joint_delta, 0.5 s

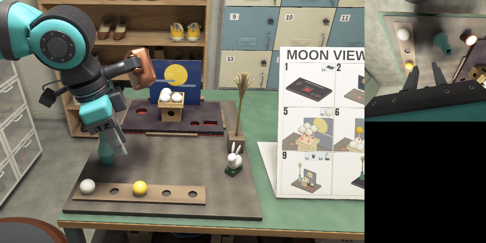R joints -28 -21 120 2 66 -5, 448 212 96, 22 15 -96, -54 84 1, 34. Camera 729 -166 433, -31 79 -53, 93 36 0

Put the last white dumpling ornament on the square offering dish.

R580426576524490413500
